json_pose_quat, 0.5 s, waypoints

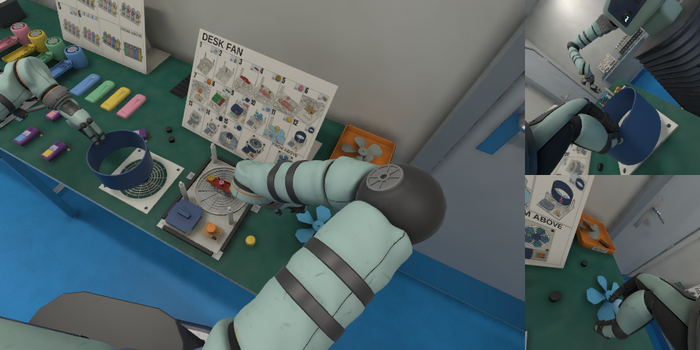R 461 -308 84, 0 1 -100, 32 -95 -1, 22, tips 13 15 105, 13 63 105, 6 37 62. L 541 226 112, -8 -27 -96, 27 92 -29, 0, tips 13 -33 104, 18 -41 105, 4 -43 105. Base. Camera 127 -276 738, 54 7 -84, 19 -98 4
{"right": {"position": [0.461, -0.308, 0.084], "rotation": [0.005, -0.986, -0.165, -0.003], "gripper": 0.022, "thumb": [0.013, 0.015, 0.105], "index": [0.013, 0.063, 0.105], "middle": [0.006, 0.037, 0.062]}, "left": {"position": [0.541, 0.226, 0.112], "rotation": [0.019, -0.142, -0.979, 0.143], "gripper": 0.000, "thumb": [0.013, -0.033, 0.104], "index": [0.018, -0.041, 0.105], "middle": [0.004, -0.043, 0.105]}, "base": [0.000, 0.000, 0.000]}

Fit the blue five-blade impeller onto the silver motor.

{"right": {"position": [0.475, -0.390, 0.045], "rotation": [0.003, -0.965, -0.261, -0.002], "middle": [0.006, 0.037, 0.061]}, "left": {"position": [0.541, 0.225, 0.113], "rotation": [0.020, -0.142, -0.979, 0.144], "thumb": [0.019, -0.070, 0.080], "index": [0.014, -0.009, 0.080], "middle": [0.005, -0.026, 0.092]}}
